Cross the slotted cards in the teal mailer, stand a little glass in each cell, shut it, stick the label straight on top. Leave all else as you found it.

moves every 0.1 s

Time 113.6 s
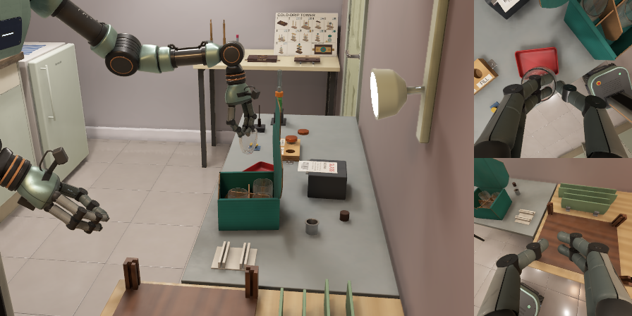C524 R437620461577562515519500402013t500484645i512515646m488515647e313599462 L504639622512599488428500431002t500511645i512492646m488492646e418582631

L499498496500496501500
L498496490501491502500
L497494483501485503500
L497493477501480503500
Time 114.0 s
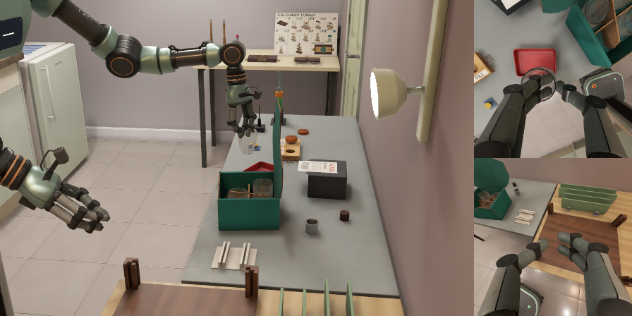C524 R437620461577562515519500402013t500484645i512515646m488515647e314599462 L504638618511599490438499422002t500511645i512492646m488492646e418582628

L497492473502476504500
L496491469503472504500
L496490467503470503500
L496490467503469502500
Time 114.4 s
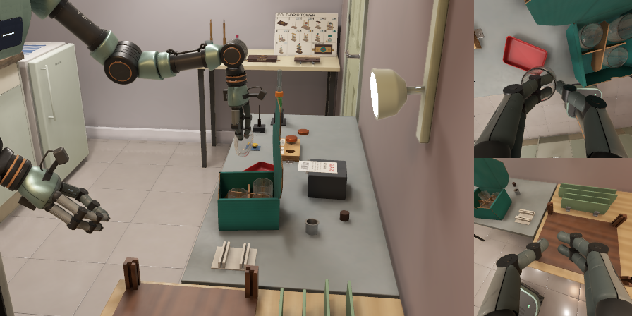C524 R437620461577562515519500402013t500484645i512515646m488515647e314599462 L503635606508600497473500404002t500511645i512492646m488492646e420585618

L496491468503469501500
L497492468504470501500
L497495468504470500500
L497498467504469498500
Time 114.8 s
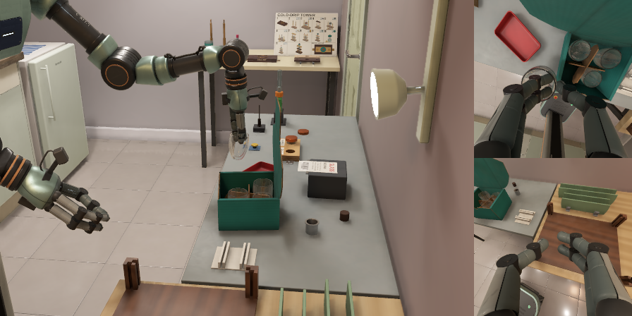C524 R437620461577562515519500402013t500484645i512515646m488515647e313599462 L502632592506600506520505402002t500511645i512492646m488492646e421585604

L497500468504470497500
L497501468503471496500
L497501473503475496500
L497501478503479496500
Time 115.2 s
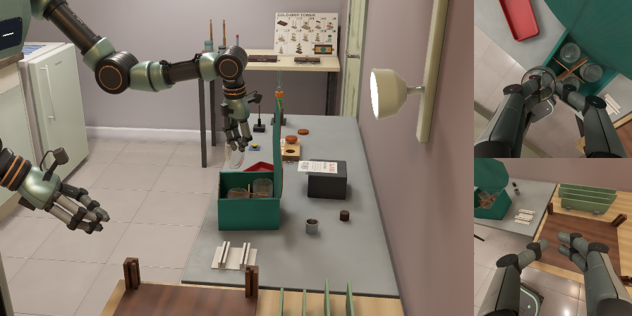C524 R437620461577562515519500402013t500484645i512515646m488515647e313599462 L501633578507599514558508419002t500511645i512492646m488492646e421585591

L498500484502485497500
L499499491501491498500
L499499497500495499500
hold
